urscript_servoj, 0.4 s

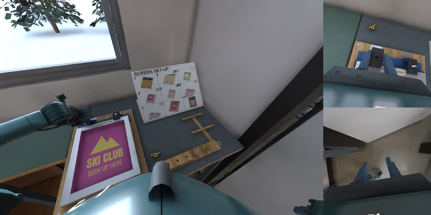R joints 75 132 -125 135 -136 45 71, 120 -489 -8, 16 -19 -97, -77 -64 -1, 50. L joints 42 75 -56 120 -145 70 73, 482 388 94, 61 25 -76, 37 -93 -1, 35. Torso joints 373. Base. Head 0 43. Camera 112 0 506, 73 0 -68, 0 -100 0
servoj([1.3117, 2.3094, -2.1733, 2.3486, -2.3664, 0.7858, 1.2413]) # right
rq_move(140) # right
servoj([0.7380, 1.3080, -0.9767, 2.1006, -2.5333, 1.2175, 1.2705]) # left
rq_move(174) # left
set_torso([0.373])
set_base([0.000, 0.000, 0.0000])
set_head([0.0002, 0.7503])

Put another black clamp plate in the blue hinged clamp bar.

servoj([0.7229, 1.3141, -0.9793, 2.0997, -2.5450, 1.1939, 1.2853]) # left
rq_move(197) # left
set_base([0.000, 0.000, 0.0001])
